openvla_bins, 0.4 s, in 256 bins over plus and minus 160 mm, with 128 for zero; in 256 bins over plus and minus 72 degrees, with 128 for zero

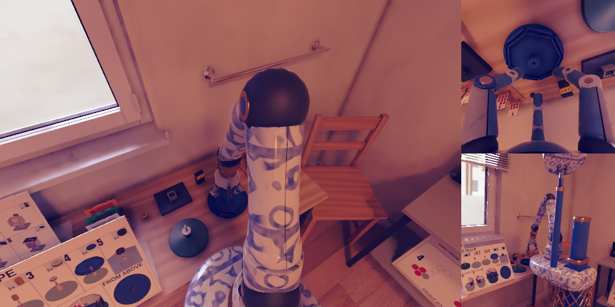R -18 135 827, -6 52 85, -92 -36 16, 55, tips 0 -36 147, 31 18 146, -31 17 146. Base. Head -29 46. Camera 1549, 0 -69 -72

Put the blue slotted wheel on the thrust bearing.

136 143 156 125 130 129 99 128 128 128 128 128 128 128 128 128 128 128 128 128 128
